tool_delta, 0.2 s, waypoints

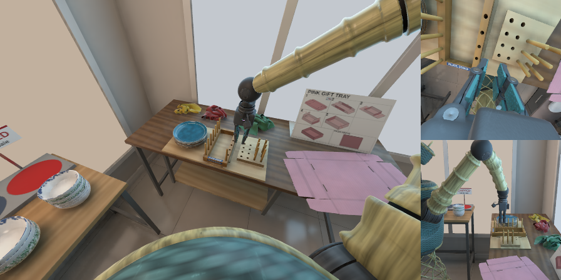R 142 444 493, 0 100 0, 94 0 -35, 22. Base. Head -11 43. Camera 610, 0 68 73, 100 0 0

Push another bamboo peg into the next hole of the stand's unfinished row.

R537539501499500500500
